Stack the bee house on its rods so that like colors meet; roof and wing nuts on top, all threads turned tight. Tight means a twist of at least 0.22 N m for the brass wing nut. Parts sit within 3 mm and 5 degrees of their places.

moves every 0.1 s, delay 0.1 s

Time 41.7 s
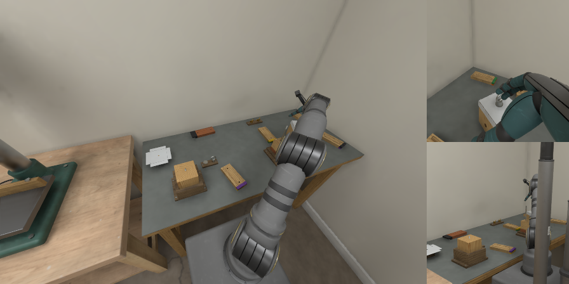C543 R605598411478579557593500537072t513497604i518581605m504582605e546560309

B506424500
B506424500
B506424500
B506426500
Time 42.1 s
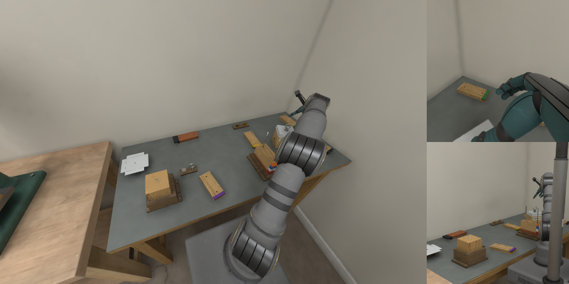C543 R605598411477579557593500537072t513497604i518581605m504582605e550560310

B506429500
B506433500
B506438500
B505444500
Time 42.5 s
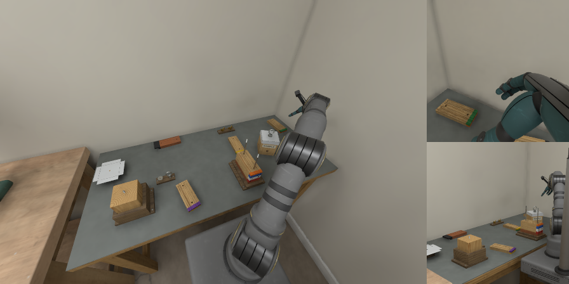C543 R605598411477579557593500537072t513497604i518581605m504582605e546560309

B504451500
B503458500
B503466500
B502475500
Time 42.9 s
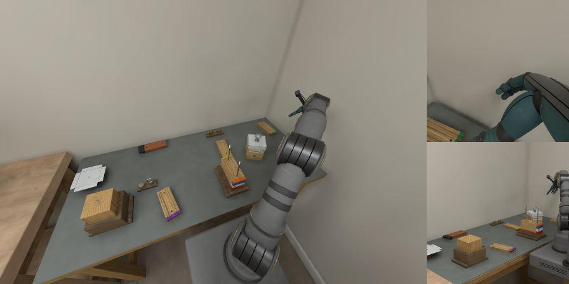C543 R605598411477579557593500537072t513497604i518581605m504582605e547560309

B501485500
hold
hold
hold
